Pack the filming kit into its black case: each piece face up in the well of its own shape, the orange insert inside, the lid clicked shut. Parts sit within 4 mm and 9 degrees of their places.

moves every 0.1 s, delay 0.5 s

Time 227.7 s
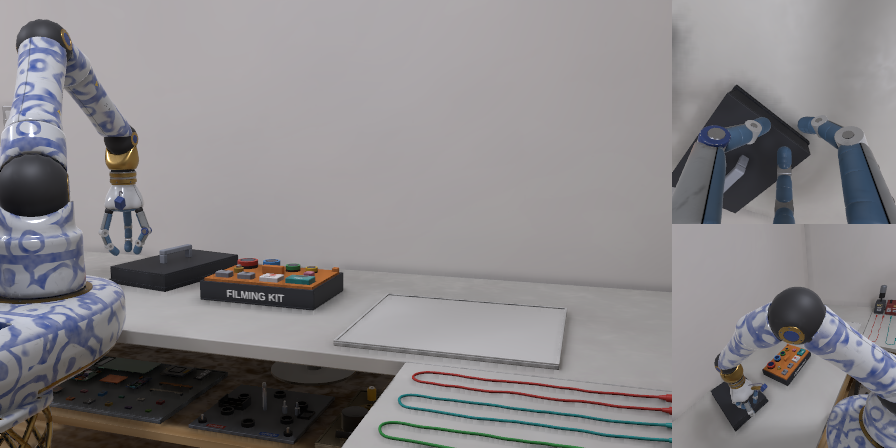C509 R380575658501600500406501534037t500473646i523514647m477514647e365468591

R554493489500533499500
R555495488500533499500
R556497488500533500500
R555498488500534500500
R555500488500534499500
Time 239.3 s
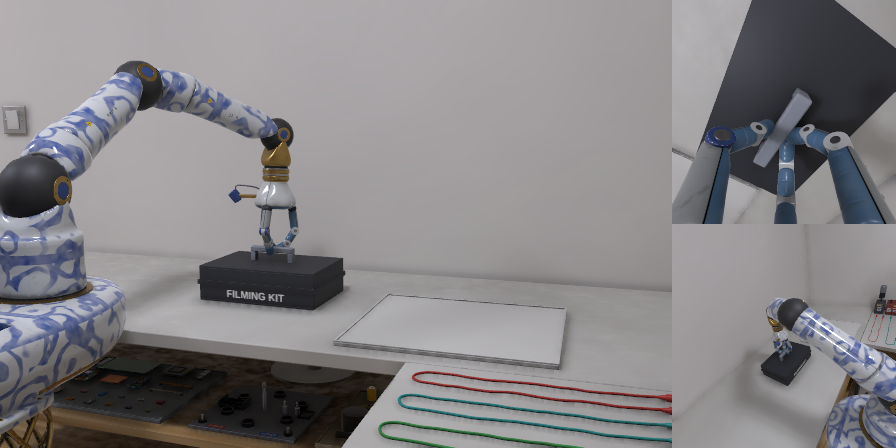C509 R467574643498600493533507594011t500479646i506508643m493508642e404487604

Rt500504499i498498499m502498499
R500501499t500499500i501500500m499500500
Rt500499500i501501500m499501500
Rt500498500i502501500m498501500
Rt500498499i502501500m497501500
Rt500494500i509503501m491503502
R500500500t500492500i518506503m483506503
Rt500494500i519506503m483506503
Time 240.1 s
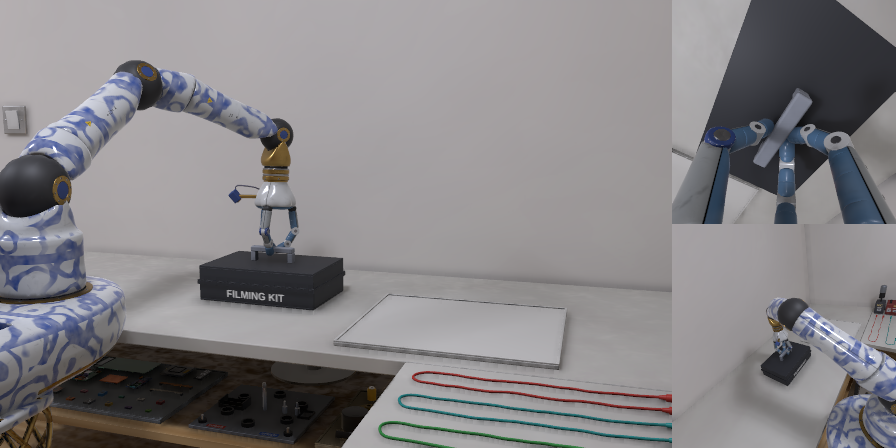C509 R467574643498600493533507594015t500477647i507509643m493509642e404487604

Ri512504502m489504502
Ri505501501
Rm498500501
R500499500
R500493500
R500486500
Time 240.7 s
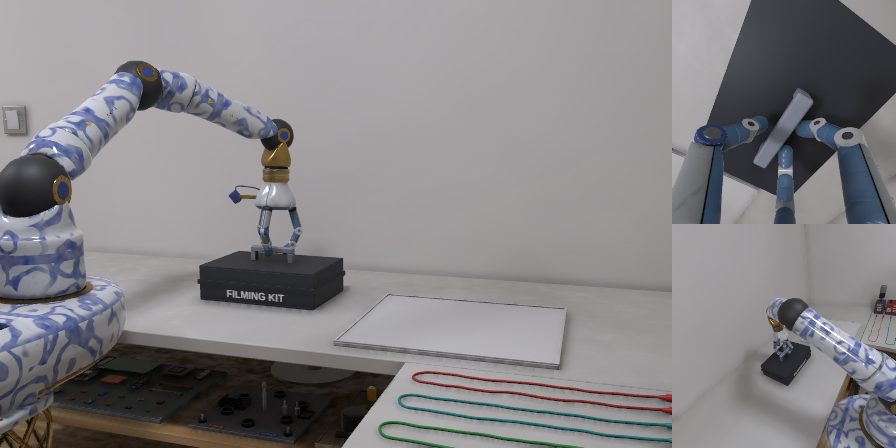C509 R467574643498600493533507594041t500470646i524515645m477515645e404487604

R499474498e496490496
R498464494e493485492
R495461484e489477487
R491466474
R488474467
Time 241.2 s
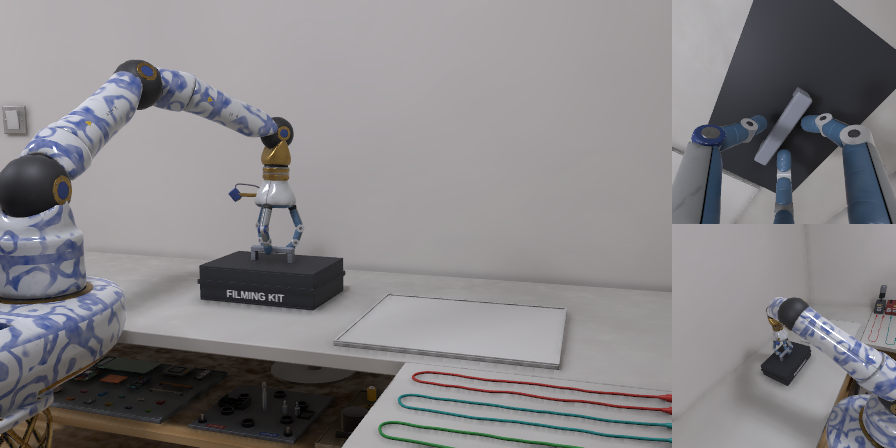C509 R467571643498600493533507594045t500469646i527515646m473516646e404485603

R487482465
R490489472
R493493482
R497497492
hold
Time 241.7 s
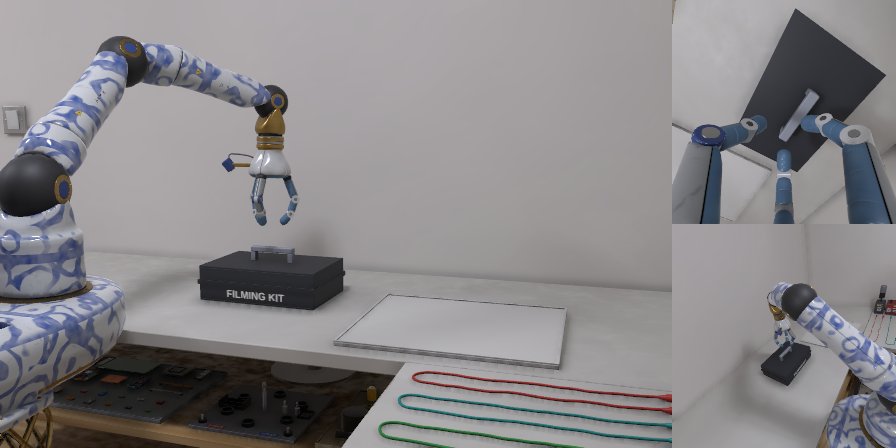C509 R463554633498600494534506594045t500469646i527515646m473515646e397472595

hold
hold
hold
hold
hold
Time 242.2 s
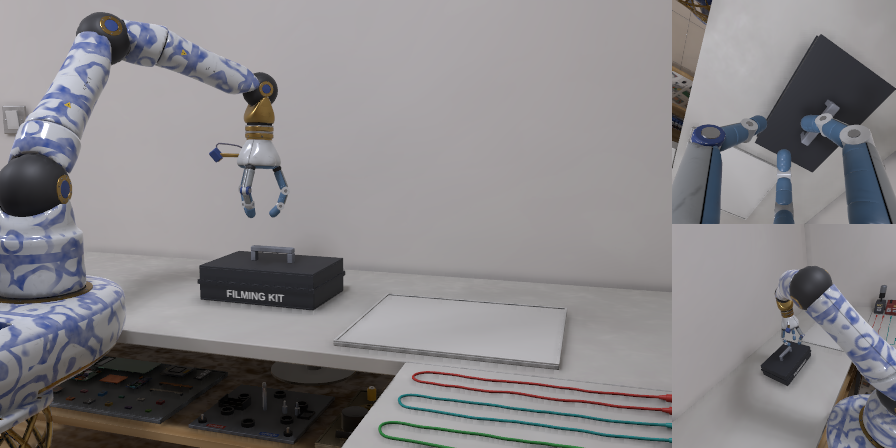C509 R460550624498600494534507594045t500469646i527515646m473515646e394466589

hold
hold
hold
hold
hold
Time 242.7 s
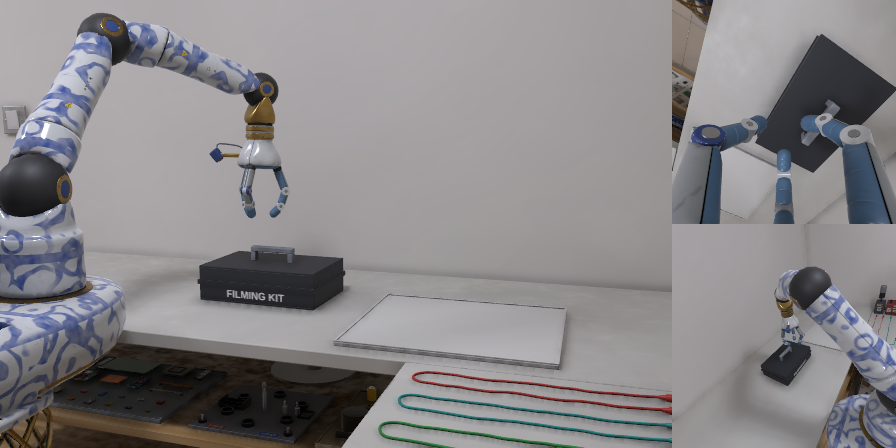C509 R460550624498600493534507594045t500469646i527515646m473515646e394466589

hold
hold
hold
hold
hold
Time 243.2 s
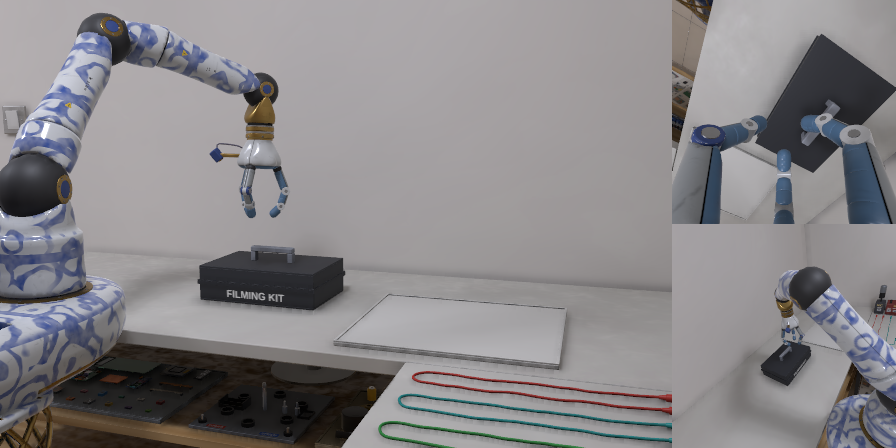C509 R460550624498600493534507594045t500469646i527515646m473515646e394466589

done
